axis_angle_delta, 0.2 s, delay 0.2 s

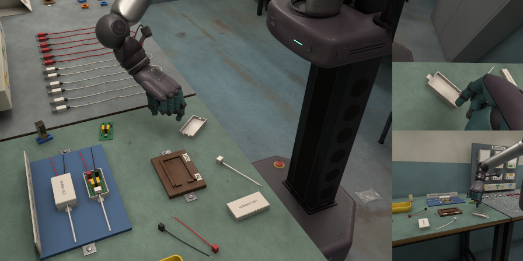R 489 44 47, 0 1 -100, -71 70 1, 32, tips 15 14 124, 15 79 125, 6 44 74, -10 40 66, -22 39 60. Base. Camera 720 787 615, -30 -72 -63, -92 39 0

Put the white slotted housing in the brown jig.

position: -4.4 2.0 1.3; rotation: -0.05 -0.09 -0.99 4.4; thumb: 0.0 0.0 0.0; index: 0.0 0.0 0.0; middle: 0.1 0.0 0.0; ring: 0.0 0.0 0.0; little: 0.0 -0.1 -0.1
base: 0.0 0.0 0.0
